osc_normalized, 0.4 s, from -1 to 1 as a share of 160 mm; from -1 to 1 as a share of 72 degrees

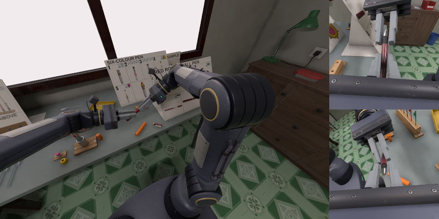R 416 -123 172, 6 82 -57, 92 -26 -28, 19. L 420 -77 149, -6 -96 -26, -100 7 0, 12. Base. Camera 44 -39 527, 62 -34 -71, -48 -88 0

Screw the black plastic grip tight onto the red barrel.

[0.001, -0.005, 0.000, -0.041, -0.587, 0.407, 0.65, 0.000, 0.000, 0.000, 0.000, 0.000, 0.000, 1.00, 0.000, 0.000, 0.000]
